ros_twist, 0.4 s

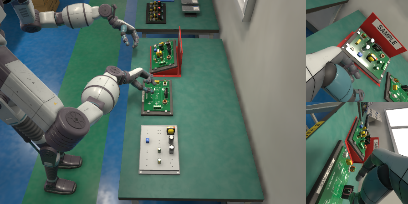R 632 70 88, 79 -10 -61, 18 98 7, 20, tips 22 30 153, 22 86 155, 9 54 92. L 492 426 101, 27 -87 -41, -78 -45 44, 30, tips 22 -33 153, 30 -83 154, 6 -83 154. Base. Camera 669 -1013 1122, -2 69 -73, 100 4 1

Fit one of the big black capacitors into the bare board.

right_twist: {linear: {x: 0.061, y: -0.213, z: 0.001}, angular: {x: 0.01, y: 0.08, z: -0.51}}
right_gripper: {position: 0.019}
right_thumb: {thumb_x: 0.000, thumb_y: 0.000, thumb_z: 0.000}
right_index: {index_x: 0.000, index_y: 0.000, index_z: 0.000}
right_middle: {middle_x: 0.000, middle_y: 0.000, middle_z: 0.000}
left_twist: {linear: {x: 0.000, y: 0.000, z: 0.000}, angular: {x: 0.00, y: 0.00, z: 0.00}}
left_gripper: {position: 0.030}
left_thumb: {thumb_x: 0.000, thumb_y: 0.000, thumb_z: 0.000}
left_index: {index_x: 0.000, index_y: 0.000, index_z: 0.000}
left_middle: {middle_x: 0.000, middle_y: 0.000, middle_z: 0.000}
cmd_vel: {linear: {x: 0.000, y: 0.000}, angular: {z: 0.000}}
